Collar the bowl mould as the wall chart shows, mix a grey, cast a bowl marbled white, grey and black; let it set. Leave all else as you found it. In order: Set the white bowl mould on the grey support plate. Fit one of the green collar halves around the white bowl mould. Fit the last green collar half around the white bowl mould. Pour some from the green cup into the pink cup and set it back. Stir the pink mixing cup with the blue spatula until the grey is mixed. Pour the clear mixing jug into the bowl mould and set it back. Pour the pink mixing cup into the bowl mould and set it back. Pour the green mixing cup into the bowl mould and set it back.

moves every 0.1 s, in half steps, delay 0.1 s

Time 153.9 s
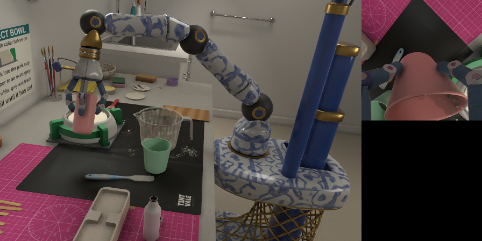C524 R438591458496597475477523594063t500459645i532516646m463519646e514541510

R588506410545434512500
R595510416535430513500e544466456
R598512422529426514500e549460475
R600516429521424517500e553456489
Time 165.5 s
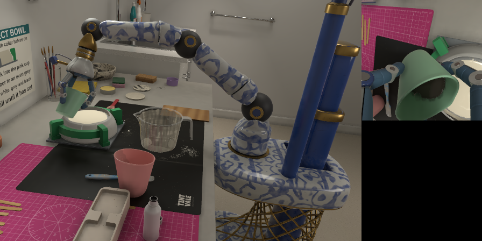C524 R418597486482589458535546582063t500462646i535521646m465519646e510547522

hold
hold
hold
hold
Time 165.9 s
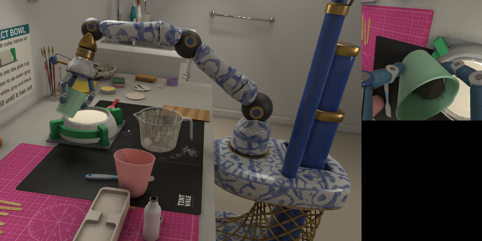C524 R418597486482589458535546582063t500463646i534521646m465519646e510547522

hold
hold
hold
hold
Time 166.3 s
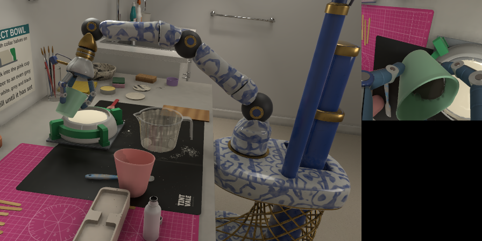C524 R418597486482589458535546582062t500463646i534521646m465519646e510547522

hold
hold
R501500504485500506500
R502502506472500512500
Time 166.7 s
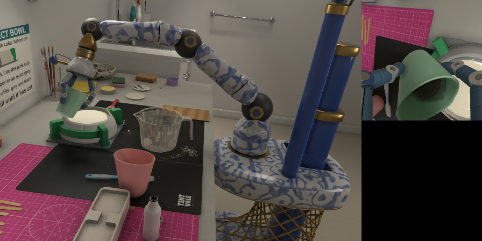C524 R418597486481588457534547581062t500463646i534521646m465519646e510547522

R505502511468502513500e528486567
R504504507472500512500
R499504504478500511500
R492502500483500507500
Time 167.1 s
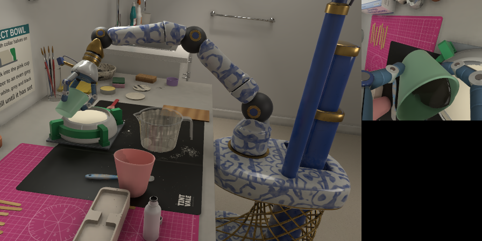C524 R418598487474576440529565570062t500463646i534521646m465519646e514545534

R490500503485500506500
R492502509487500506500
R493504512487500506500
R496502514487500506500
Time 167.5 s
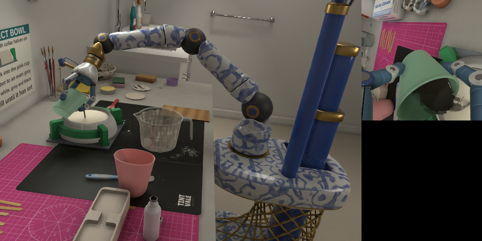C524 R416599488471568433526573563062t500463646i534521646m465519646e515547539

R500504515487500506500
R504502513487500506500
R508504512487500506500
R512504511487500504500
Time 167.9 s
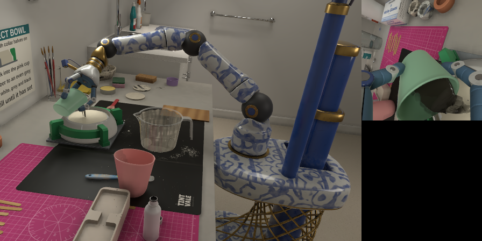C524 R416599490468560427523580556062t500463646i534521646m465519646e516550545

R517504508487500504500
R518504505489500505500
R520500503489500505500
R518496499487500506500
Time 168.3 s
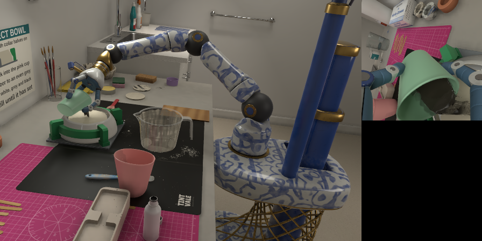C524 R419600492466553422520585549062t500463646i534521646m465519646e519551551

R518494497487500506500
R515494496487500506500
R512494497481498507500
R508494500476498509500
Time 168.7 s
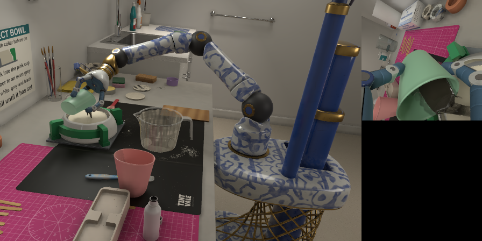C524 R422599491464544418517590540062t500463646i534521646m465519646e522552557

R507494502472500512500
R503492503472500512500
R498492509470500513500
R496494514467500514500
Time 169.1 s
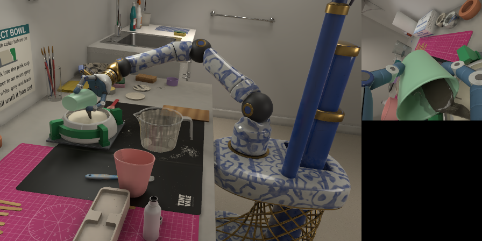C524 R423597491461524411509597522062t500463646i534521646m465519646e524561566

R497496520465500514500
R498496521465500514500e497598534
R498498523467500516500e501592527
R501500525468500513500
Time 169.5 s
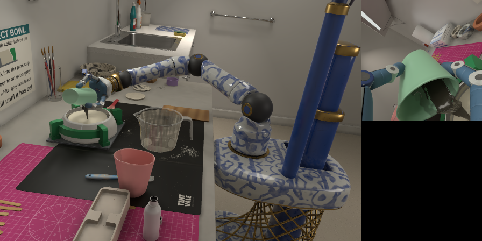C524 R422595495460497408498600497062t500463646i534521646m465519646e524577573

R503500516479500508500
hold
hold
hold
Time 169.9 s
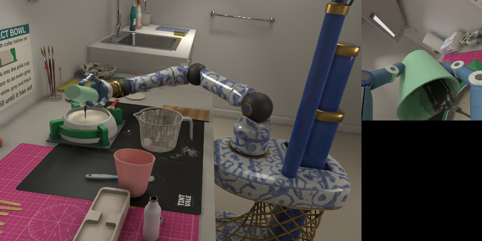C524 R423595498460484410493599485062t500463646i534521646m465519646e524588576

hold
hold
hold
hold
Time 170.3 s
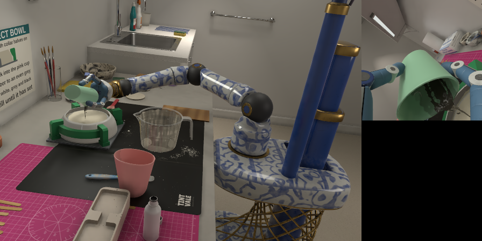C524 R423595498460484410493599485062t500463646i534521646m465519646e524588576

hold
hold
hold
hold
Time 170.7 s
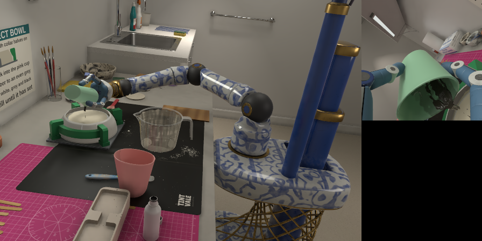C524 R423595498460484410493599486062t500463646i534521646m465519646e524588576

hold
hold
hold
hold
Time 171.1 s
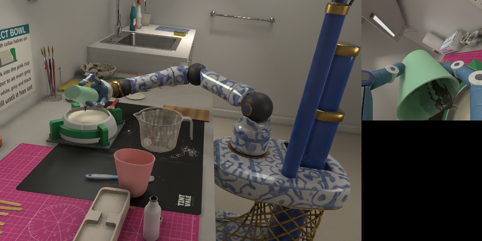C524 R423595498460484410493599486062t500463646i534521646m465519646e524588576

hold
hold
hold
hold
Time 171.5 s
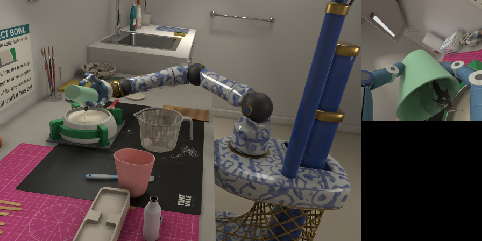C524 R423595498460484410493599486062t500463646i534521646m465519646e524588576

hold
hold
hold
hold
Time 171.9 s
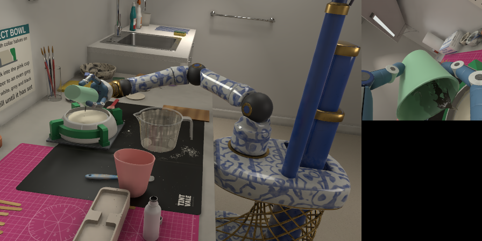C524 R423595498460484410493599486062t500463646i534521646m465519646e524588576

hold
hold
hold
hold
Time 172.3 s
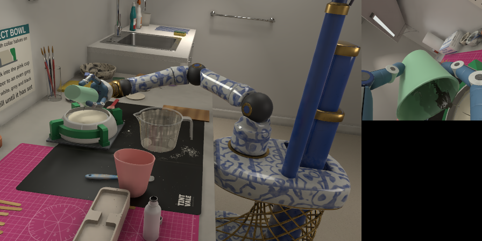C524 R423595498460484410493599486062t500463646i534521646m465519646e524588576

hold
hold
hold
hold
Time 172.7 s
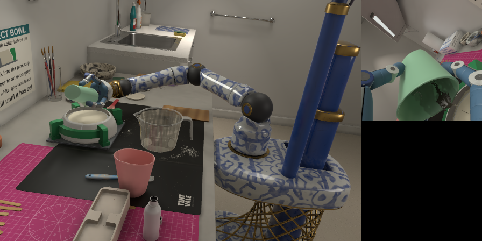C524 R423595498460484410493599486062t500463646i534521646m465519646e524588576

R496498495515500494500
R494498487532500487500
R491498478548500480500
R488500474559500475500
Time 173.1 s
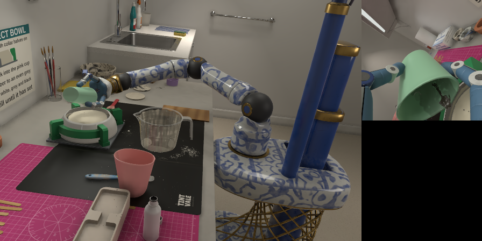C524 R422595496460500408500600500062t500463646i534521646m465519646e524581574

R487500468568498470500
R492498465573498471500
R509494458575488478500
R530490452575476487500
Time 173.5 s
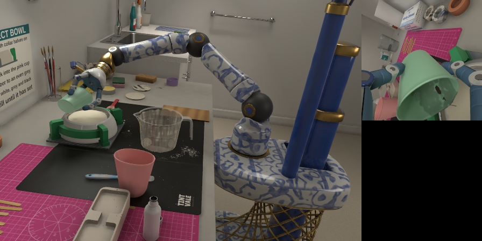C524 R420597489467550420518586547062t500463646i534521646m465519646e520553555

R550490448574462495500e492444394
R565490446569454501500e501456408
R574492445567448501500e505462411
R577494442565446500500
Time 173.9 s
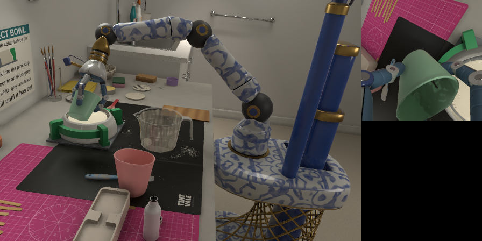C524 R432596480486585449501551586062t500463646i534521646m465519646e519539533

R581496441563444503500
R586500444560440506500
R593504448552436508500
R601508452545432510500
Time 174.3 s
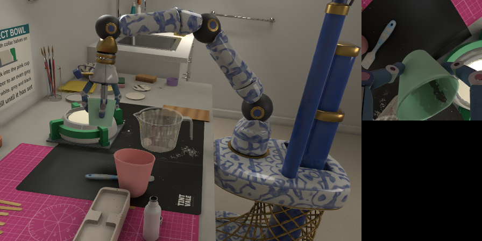C524 R449596469495599487462510592062t500463646i534521646m465519646e523531516

R606510457535426513500
R610512462525422516500e581450491
R609514466517422514500
R608516471512422513500
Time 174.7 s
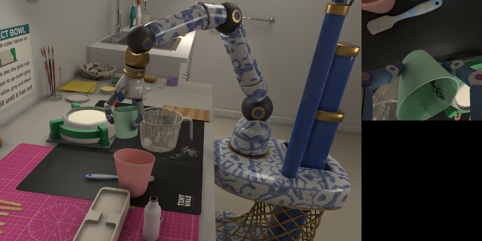C524 R470598461485599506421484559062t500463646i534521646m465519646e538521509

R605522474510424514500
R596530479508432512500
R565552485506454507500
R535570492504474501500
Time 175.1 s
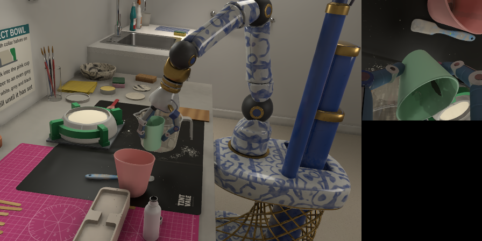C524 R491604456472596502405472511062t500463646i534521646m465519646e560513508

R513570496
R506558498
R502542499498500501500
R500532500
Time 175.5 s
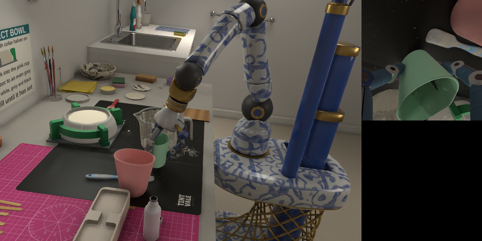C524 R494618455472596501404472504062t500463646i534521646m465519646e556514507

R500518500
hold
hold
hold
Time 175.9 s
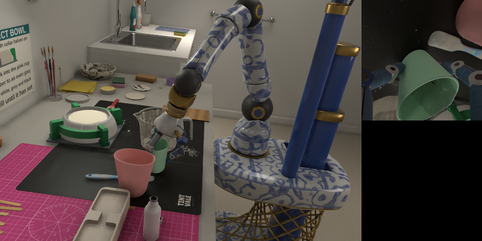C524 R494621455472596501404472504062t500463646i534521646m465519646e553515507

hold
Rt500511498i486491497m513494497
Rt500499500i499500500m501500500
Ri501500500m499500500
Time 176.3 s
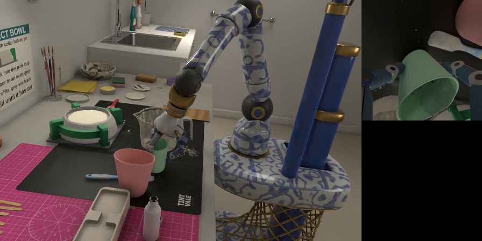C524 R494621455472596501404472504063t500462646i535521646m465519646e553515507

Rt500499500i501501500m499500500
Rt500499500i501501500m499501500
Rt500499500i501501500m499501500
Rt500491500i506504500m493505500
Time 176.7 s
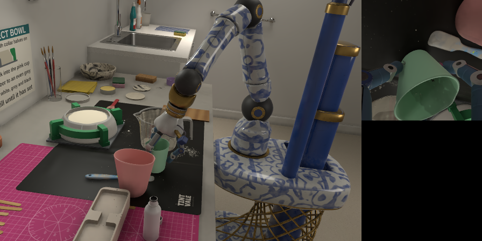C524 R493621455472596501404472504070t500459647i537522647m462520646e553515507

Rt500484499i513507499m487508500
Rt500482500i515508500m486509500
Rt500489500i509504500m491506500
Rt500496500m497503500
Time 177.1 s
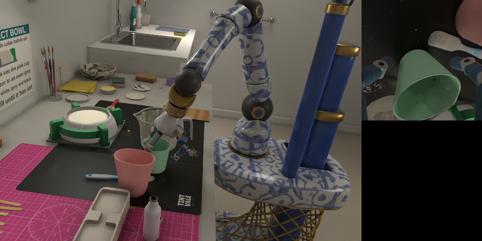C524 R494621455472596501404472504101t500441646i550530647m450529646e553515507

hold
hold
hold
hold
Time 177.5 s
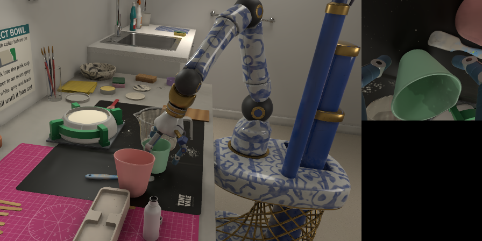C524 R493621455472596501404472504104t500440646i552530647m448530646e553515507

hold
hold
hold
hold
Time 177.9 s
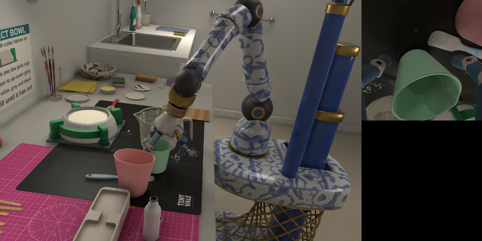C524 R494621455472596501404472504104t500440646i552530647m448530646e553515507

hold
hold
hold
R504486501
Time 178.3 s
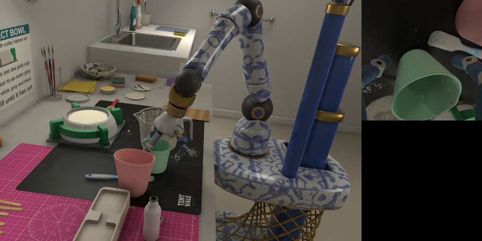C524 R494621455472596501404472504104t500440646i552530647m448530646e553515507

R506476500
R508470500
R508468500
R515454500
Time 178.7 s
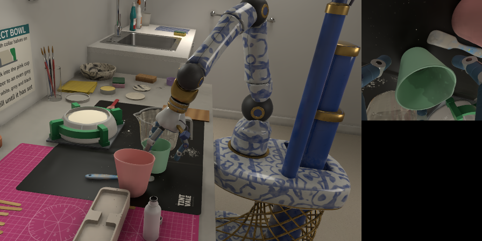C524 R495616455472596501404472504104t500440646i552530647m448530646e557514507

R518438499t500499500i501501500m499500500
R520422498501500504500t500497500i503502500m497501500
R520412496501498512500
R515410494500496529500
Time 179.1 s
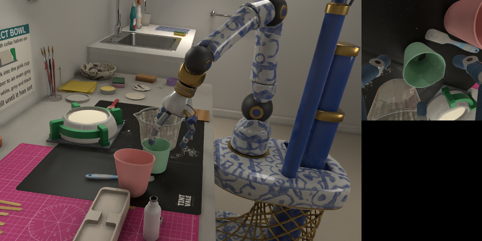C524 R499602455470595501405470504108t500438646i553531647m447531646e571511505

R509414489500494542500e638516466
R505426490501494546500
R502442491502494541500
R500456494501496531500
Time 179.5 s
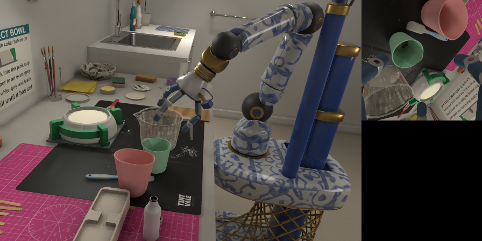C524 R500585453444583499417444500110t500437646i554532647m446531646e598514499

R501470496500498523500
R499484498501498512500
R499494498
hold
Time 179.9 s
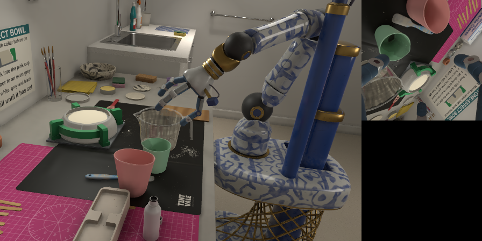C524 R499580452433574498426433498110t500437646i555532647m446531646e608518497

hold
hold
hold
hold
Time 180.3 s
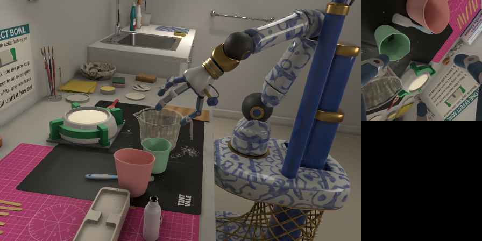C524 R499580452433574498426433498110t500437646i555532647m446531646e608518497

hold
hold
hold
hold
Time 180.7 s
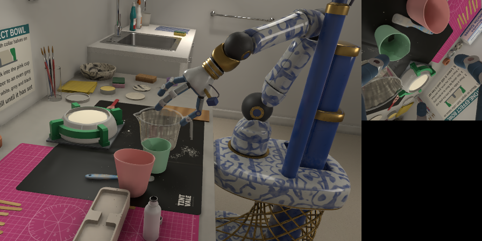C524 R499580452433575498426433498110t500437646i555532647m446531646e608518497

hold
hold
hold
hold
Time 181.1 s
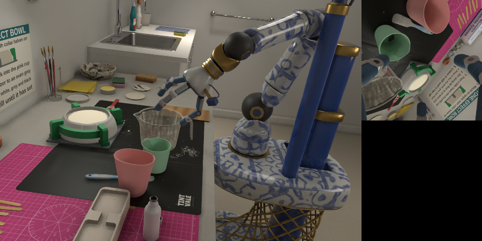C524 R499580452433575498426433498110t500437646i555532647m446531646e608518497

hold
hold
hold
hold
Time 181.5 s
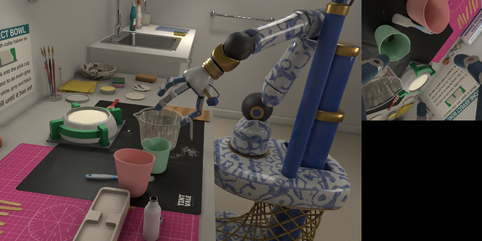C524 R499580452433575498426433498110t500437646i555532647m446531646e608518497

hold
hold
hold
hold
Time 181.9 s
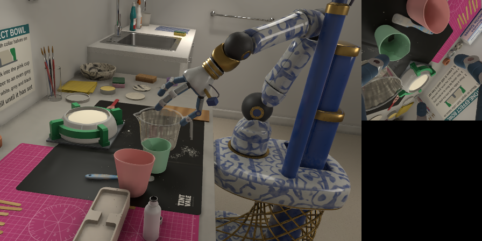C524 R499580452433575498426433498110t500437646i555532647m446531646e608518497

hold
hold
hold
hold
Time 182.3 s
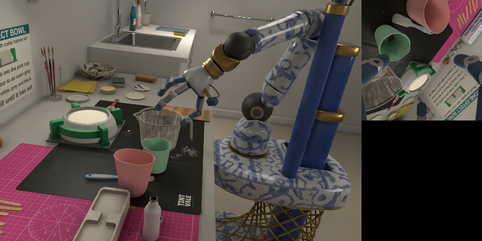C524 R499580452433575498426433498110t500437646i555532647m446531646e608518497

hold
hold
hold
hold
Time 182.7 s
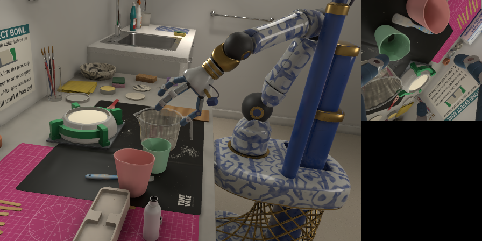C524 R499580452433575498426433498110t500437646i555532647m446531646e608518497

hold
hold
hold
hold
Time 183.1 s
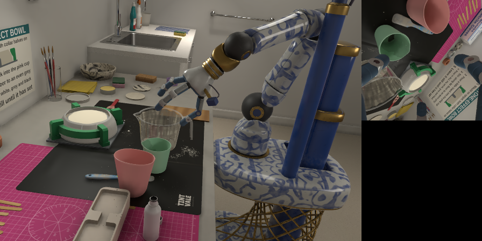C524 R499580452433575498426433498110t500437646i555532647m446531646e608518497

hold
hold
hold
hold
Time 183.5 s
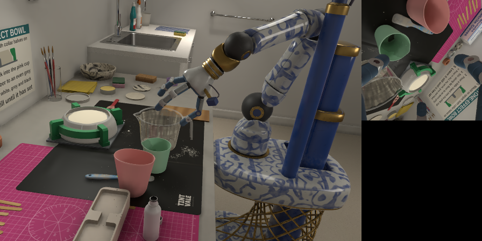C524 R499580452433575498426433498110t500437646i555532647m446531646e608518497

hold
hold
hold
hold
